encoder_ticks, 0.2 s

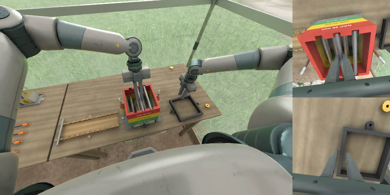R joints 97 65 -123 119 -102 65 -37, 478 -386 57, 0 -1 -100, -100 -5 0, 28. L joints 102 8 -106 102 -60 74 -94, 432 -62 206, -34 0 -94, 0 -100 0, 11. Torso joints 764. Base. Camera 125 -21 658, 55 -14 -82, -25 -97 0
3149,2785,645,3403,891,2790,1630,28,3213,2136,839,3209,1366,2887,973,11,764,0,0,2048

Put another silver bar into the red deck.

3149,2785,645,3403,891,2790,1630,28,3213,2135,839,3208,1367,2889,972,26,764,0,0,2048
